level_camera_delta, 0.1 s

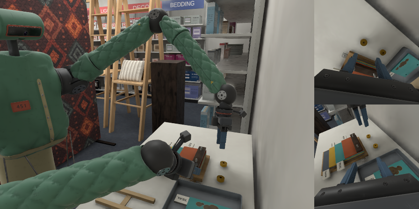R 98 401 578, 50 59 64, 79 1 -62, 57. L 265 419 772, -7 98 -17, -10 -17 -98, 53. Camera 530, 0 30 95, 100 1 0

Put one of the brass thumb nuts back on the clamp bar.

R500500501 L513516500514466499497
